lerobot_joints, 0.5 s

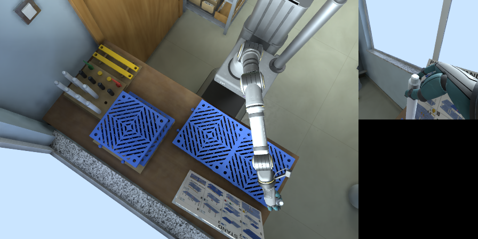R joints -16 49 30 51 4 28 19, 597 427 274, -8 67 -74, 96 26 13, 16, tips 19 22 106, 20 52 104, 1 49 101. Torso joints 504. Base. Camera 713 28 1264, -18 -13 -98, -55 83 -1
{"j1.pos": -16.1, "j2.pos": 49.5, "j3.pos": 30.1, "j4.pos": 51.2, "j5.pos": 3.9, "j6.pos": 28.1, "j7.pos": 19.2, "grip.pos": 20, "thumb_x.pos": 19.0, "thumb_y.pos": 21.9, "thumb_z.pos": 106.2, "index_x.pos": 20.3, "index_y.pos": 51.8, "index_z.pos": 103.7, "middle_x.pos": 0.8, "middle_y.pos": 48.8, "middle_z.pos": 100.7, "t1.pos": 503.8, "forward.pos": 0.0, "left.pos": 0.0, "turn_left.pos": 0.0}

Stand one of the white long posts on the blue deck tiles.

{"j1.pos": -20.4, "j2.pos": 63.1, "j3.pos": 32.7, "j4.pos": 43.1, "j5.pos": 3.5, "j6.pos": 24.2, "j7.pos": 11.9, "grip.pos": 1, "thumb_x.pos": 18.4, "thumb_y.pos": 57.1, "thumb_z.pos": 91.6, "index_x.pos": 17.7, "index_y.pos": 36.9, "index_z.pos": 97.3, "middle_x.pos": 4.3, "middle_y.pos": 36.1, "middle_z.pos": 92.6, "t1.pos": 503.8, "forward.pos": -0.1, "left.pos": 0.3, "turn_left.pos": 0.0}
